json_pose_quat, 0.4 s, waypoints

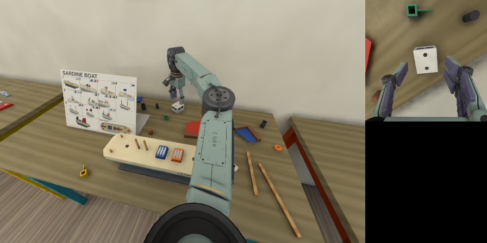R 875 187 884, -1 1 -100, 64 77 0, 70. Base. Head 12 44. Camera 236 17 1334, 70 15 -70, 21 -98 0
{"arm": {"position": [0.875, 0.187, 0.884], "rotation": [0.004, -0.338, -0.941, -0.002], "gripper": 0.070}, "base": [0.000, 0.000, 0.000], "head": [0.211, 0.769]}

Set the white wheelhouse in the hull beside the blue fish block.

{"arm": {"position": [0.878, 0.186, 0.830], "rotation": [0.002, -0.283, -0.959, 0.003]}}
